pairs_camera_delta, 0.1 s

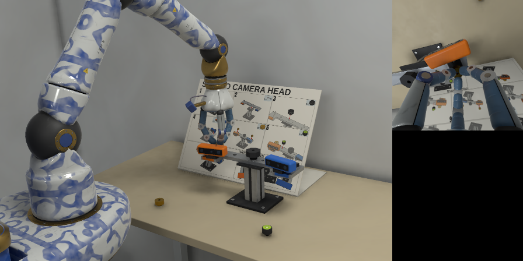R 63 26 1369, 7 95 31, -16 -30 94, 11, tips 0 -13 144, 14 4 145, -11 8 145. Base. Camera 603, -7 -95 -30

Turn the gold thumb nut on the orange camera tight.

position x=+1 y=+0 z=+1 grip=-3 thumb thumb_x=+0 thumb_y=+17 thumb_z=-10 index index_x=-28 index_y=-12 index_z=-19 middle middle_x=+24 middle_y=-15 middle_z=-19 | base forward=+0 left=+0 turn_left=+0.0
